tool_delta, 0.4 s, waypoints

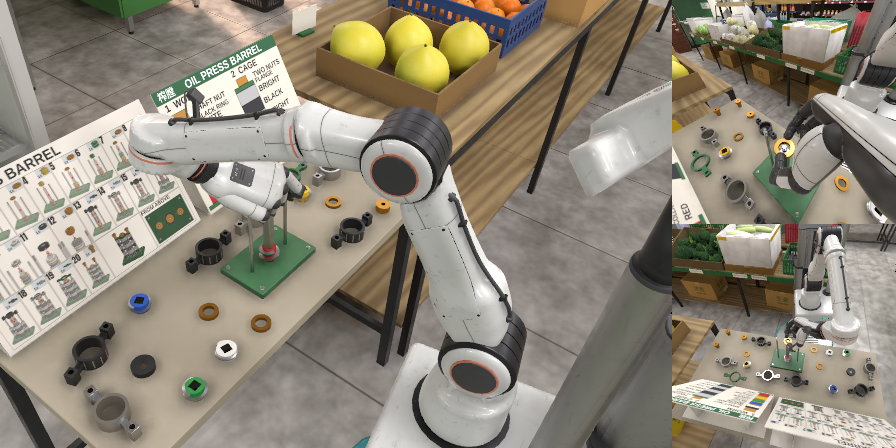R -89 768 928, 10 82 56, 98 2 -21, 17, tips 25 40 155, 24 92 156, 9 64 88, -15 61 79, -31 59 72. Base. Camera 959, 4 67 74, 100 -6 0

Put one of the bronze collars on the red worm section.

R492501512500499500484t500508497i501492497m500499501r500501500l501500500 B500500500
